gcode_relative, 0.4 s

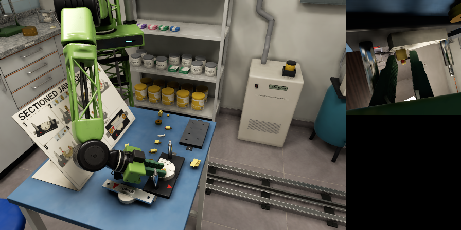R 1067 54 904, 8 86 -50, -99 10 1, 22. Base. Camera 1601 -105 1513, -77 28 -57, 34 94 -1

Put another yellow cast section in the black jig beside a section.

G91 G1 X-40.8 Y0.2 Z9.3 A-5.2 B1.6 C-5.3 S25.2
